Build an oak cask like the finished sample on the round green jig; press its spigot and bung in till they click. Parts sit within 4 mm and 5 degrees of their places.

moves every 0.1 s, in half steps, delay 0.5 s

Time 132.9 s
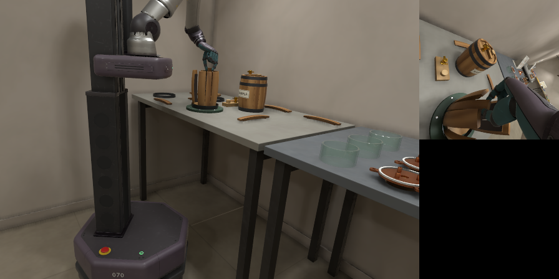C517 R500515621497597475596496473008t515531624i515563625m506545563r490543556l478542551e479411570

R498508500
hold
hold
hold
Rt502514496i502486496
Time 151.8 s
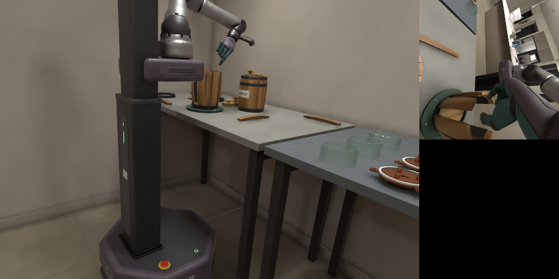C517 R514506608454589501496499400020t514522624i515572625m507543572r490540562l478540557e459431605

R444498481492538453500t500504500i500494500
R440500480489542448500t500504500i500494500
R444504481488540452500t500504500i501494500
R458514484489530464500t501505500i501495500
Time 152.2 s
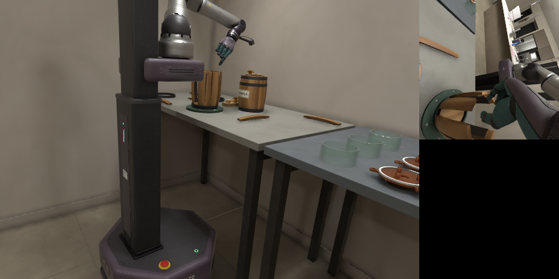C517 R513507608457590502493499400014t515526624i515567626m506543574r490540566l478539560e458431605

R471520488493520477500t500505500
R487516492496510487500t500505500
R495510495t500503499i500496499
R498522498t501508497i501490496m501500498r500501498l501500498e494520511
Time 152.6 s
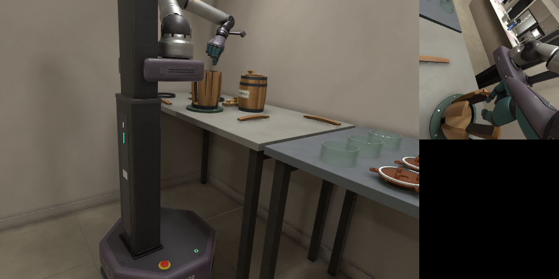C517 R505507606485599504470499404006t515531624i515560626m506543574r490540566l478539560e442429601

R500538498t500501500i499500500m500501500r500501500l501500500
R503542492i500503501r500500501
R508532489i499504501m500500501r500500501
R510518483
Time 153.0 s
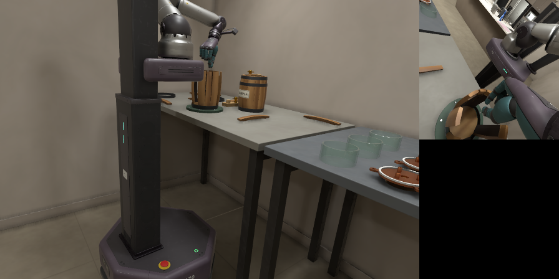C517 R500510604500600500459500409000t515536624i516556626m506543574r490540566l478539560e431433599

R511506479
R513500478500500500500
R515498478
R515498478
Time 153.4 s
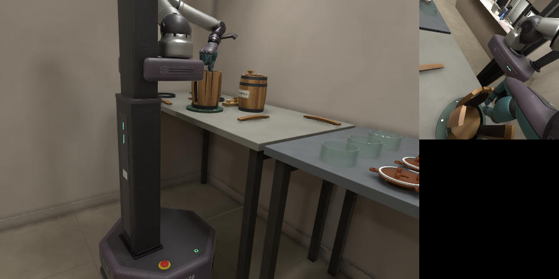C517 R501516603500600500459500409000t515538624i516555625m506544574r490540566l479539559e431437601

R513498479
R508500485
hold
Ri500502501
